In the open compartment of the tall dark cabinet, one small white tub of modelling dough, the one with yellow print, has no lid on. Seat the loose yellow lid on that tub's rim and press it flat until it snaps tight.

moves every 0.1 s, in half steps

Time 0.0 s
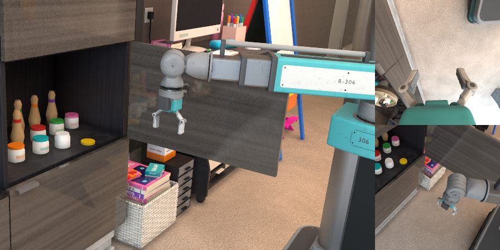C518 R497615588499600500588501452070e522566588

hold
R500504500
R500512500e500512500
R500526500e500526500
R500538500e500538500
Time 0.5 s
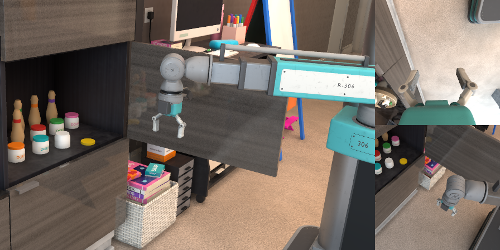C518 R497619588499600500588501452070e522569588

R500550500e500544500
R500558500e500544500
R500558500e500544500
R500558500e500544500
R500556500e500544500
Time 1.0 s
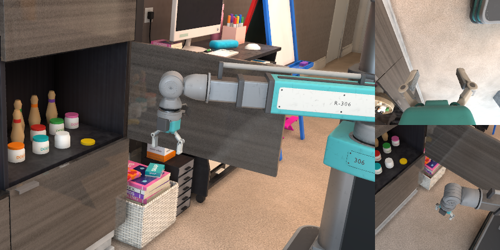C518 R497632588499600500588501452070e522582588

R500558500e500544500
R500556500e500544500
R500556500e500544500
R500558500e500544500
R500556500e500544500
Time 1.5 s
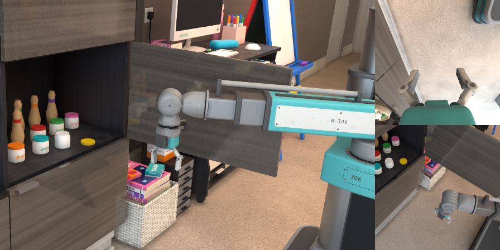C518 R497644588499600500588501452070e522594588

R500558500e500544500
R500554500e500544500
R500548500e500544500
R500534500e500534500
hold
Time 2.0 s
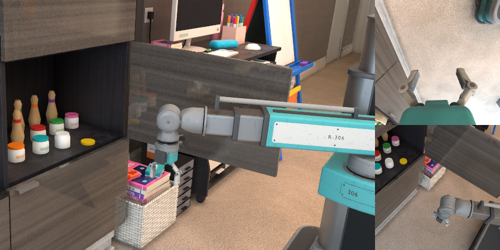C518 R497655588499600500588501452070e522606588

hold
R500498500
hold
hold
R494500505498504499500
R488500513498512499500
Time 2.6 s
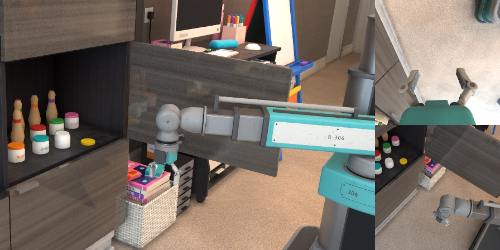C518 R496655589499600499586500450070e521606589

R473500527496522501500
R461500539494530505500
R453500546494534507500
R453500551494536505500
R453500553494536505500
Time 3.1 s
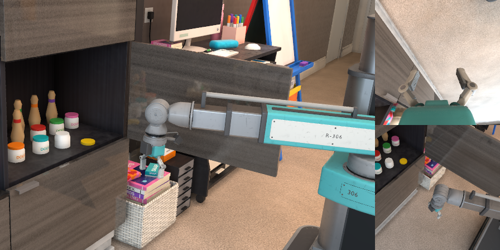C518 R485655600495600495568500427070e513606599

R452498555496534507500
R453498559496534507500
R452498563496536507500
R451498567498536508500
R453498567498534508500
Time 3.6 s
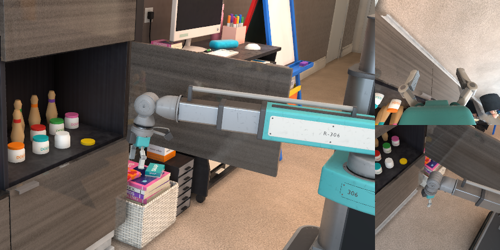C518 R472654617486599494540500409070e504606614

R454498572498534508500
R452498576498534508500
R451498579500534508500
R452498584500536508500
R451496588500536508500
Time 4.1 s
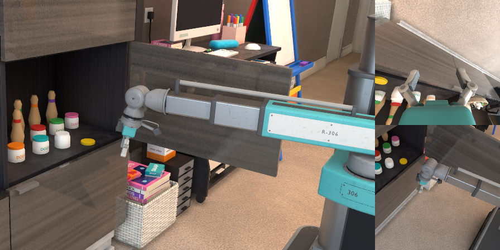C518 R459654639478597498509500400070e494606631

R452496592501534511500
R453496594502532509500
R454496593502532509500
R451496594502532509500
R452496592502528507500
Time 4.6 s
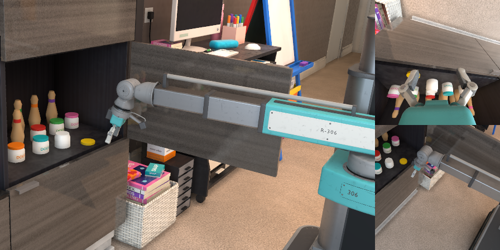C518 R446652664470595506479500402070e484606650

R449496593502526507500
R448496591504526507500
R445496588505522506500
R439496580503518505500
R438496569503514505500
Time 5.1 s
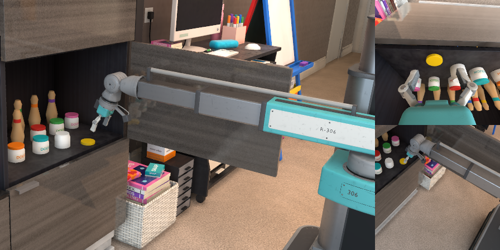C518 R430652687467593514459500409070e470606669

R442496556503508505500
R456498535501504502500
R471498519
R486498506
hold
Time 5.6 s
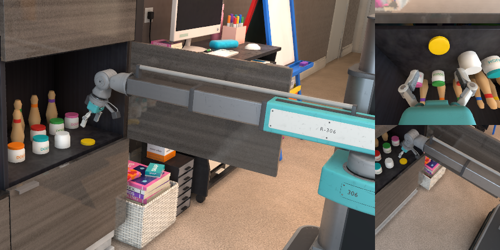C518 R421651694466593516457500410070e460606676

hold
hold
R497498495
R494498492
R496500493
R499500498
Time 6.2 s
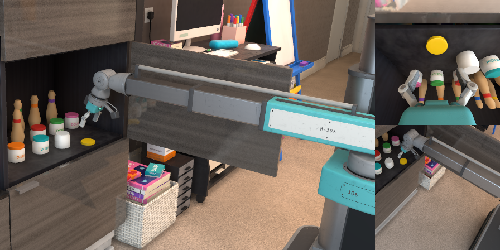C518 R421651693467593516457500410070e460606675

hold
hold
R500504500
R500518500e502518499
R500534500e502534501
R500548500e500542500
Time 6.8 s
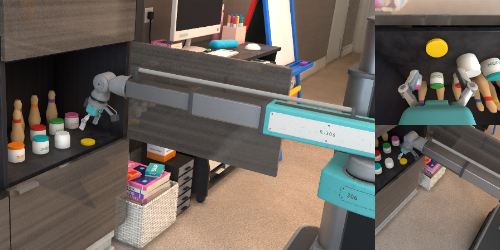C518 R421655693466593516457500410070e460609675

R500554500e498544501
R500554500501498502500e498544501
R500548500e502544499
R500536500501500502500e505540497
R500518500e501520498
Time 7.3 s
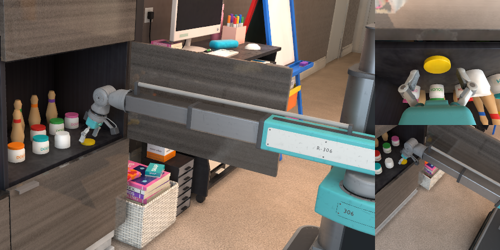C518 R421667693466593516457500410070e460622675

hold
hold
hold
hold
R500500500500500500477
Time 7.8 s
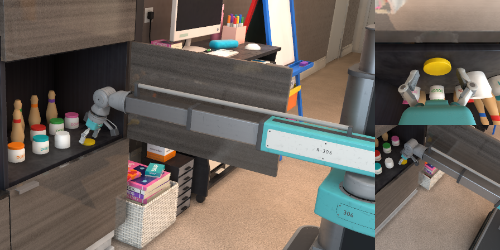C518 R421667693466593516457500410069e460622675

hold
hold
hold
hold
hold
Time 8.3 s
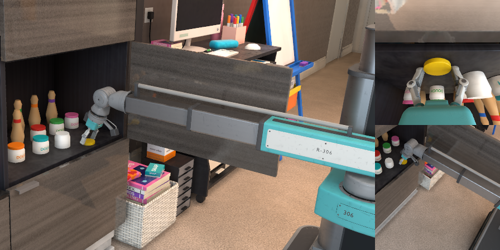C518 R421667693466593516457500410052e460622675

hold
hold
R500500500500500500490
hold
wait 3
R500498500
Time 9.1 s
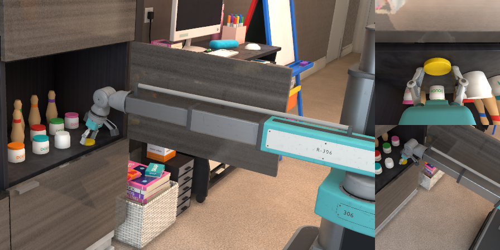C518 R421667693466593516457500410052e460622675

R500490500e500490500
R500472500e500474500
R500456500e501460498
R500446500e502454499
R500444500e505454497
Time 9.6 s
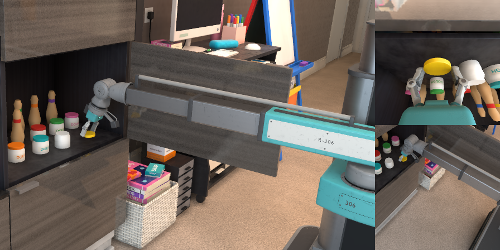C518 R421658693465592517457500410052e460614675

R500448500e502456499
R500458500e496456501
R500476500e496474501
hold
hold
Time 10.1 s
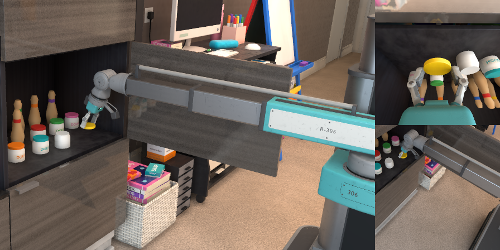C518 R421651693466593516457500410052e460606675

hold
hold
R488500492
R472500481500498500500
R447500467500494500500
R428500455500492500500
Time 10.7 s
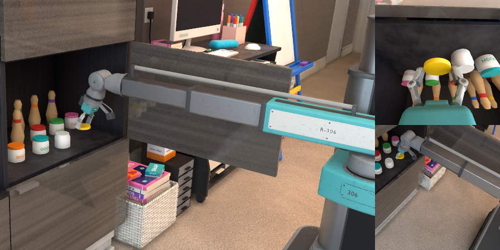C518 R415651689466593516459500409052e454606672

R424500452500492500500
R436500456500492500500
R457500470
R475500480500496500500
R490498493
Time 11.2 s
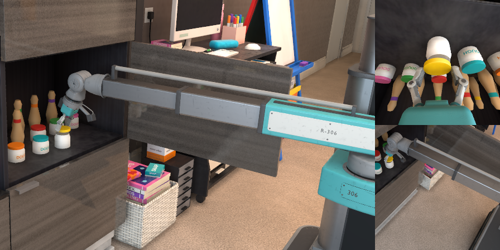C518 R400651679465593514464500407052e440606665

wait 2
R500500500
hold
R500508500e499508502
R500518500e502520501
R500524500e502524501
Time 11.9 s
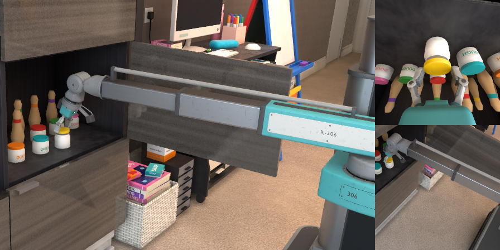C518 R400653679465593513465500406052e440608665

R500516500e500516500
hold
R500504500498500499500
hold
R498500499
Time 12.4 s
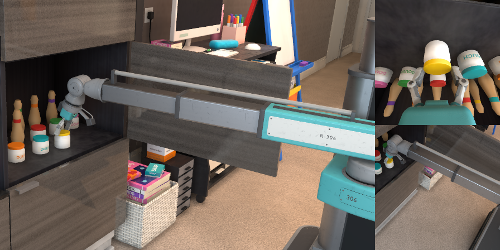C518 R400655679465593513465500406052e440610665

R500500500
hold
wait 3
R500500500500500500510
hold
hold
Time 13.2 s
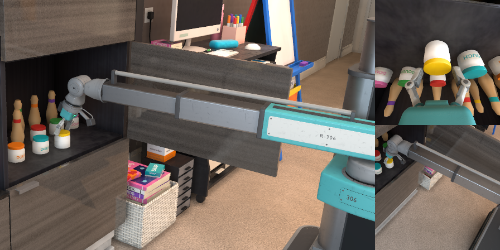C518 R400655679464592513465500406060e441610665

R500500500
hold
hold
R500496500503500505500
R500488500507500517500
R502482499508500523500
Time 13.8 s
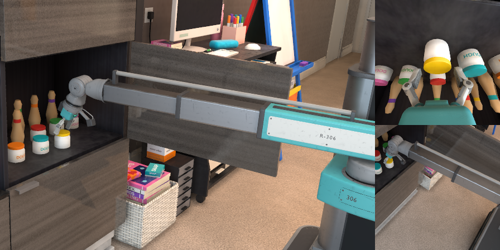C518 R400654679460590515465500406062e443610664

R502482499508500521500
R502488501506500514500
R500494500
hold
hold
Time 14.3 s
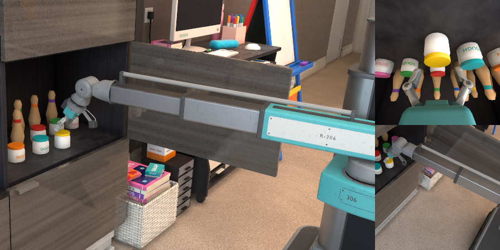C518 R400651679450585519465500406062e448610662

R500500500500500500460
R500500500500500500460
R500500500500500500460
R500500500500500500460
R500500500500500500464
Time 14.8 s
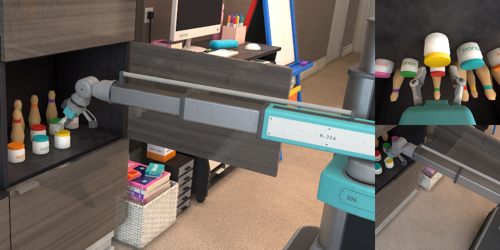C518 R400651679450585519465500406041e448610662

hold
hold
hold
hold
hold
R500502500499500498500
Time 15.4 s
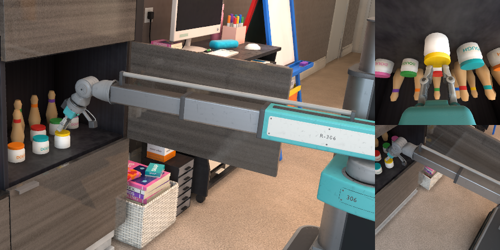C518 R400651679450585519465500406018e448610662

R500506500498500493500
R500508500497500491500
R498508499497500491500
R498506499496500493500
R498508499498500493500
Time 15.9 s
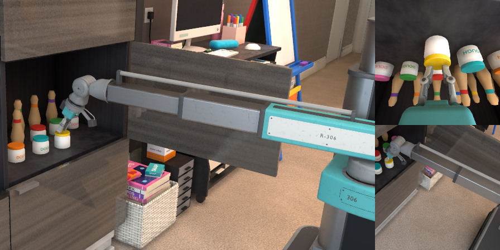C518 R400653679456588516465500406018e445610663

R498508499498500493500
hold
hold
R500498500503500509500
R502490499507500519540
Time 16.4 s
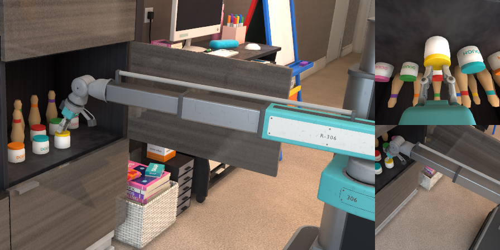C518 R400653679456588517465500406018e445610663

R514488494506500514540
R531492488503500505540
R559498476498500499540
R585502467497500495540
R599508463497500491534
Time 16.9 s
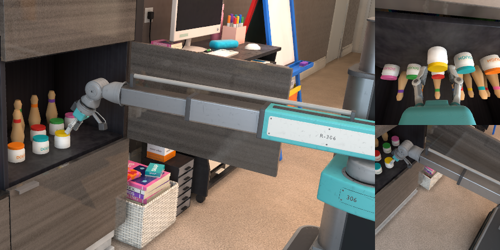C518 R412652674451585518465500406044e459610657

R597510462495500488500
R588510466495500490500
R573508472497500491500
R552506480498500491500
R533502489498500493500
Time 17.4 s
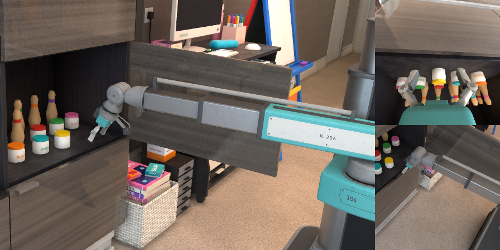C518 R434654666459590516465500406070e477610651

R514502496
R502500499
hold
hold
hold
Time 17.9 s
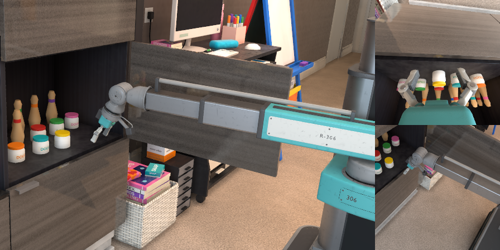C518 R435654666460591515465500406070e478610650

hold
hold
hold
hold
hold
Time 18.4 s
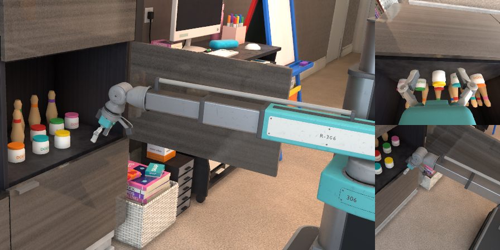C518 R435654666460591515465500406070e478610650

done
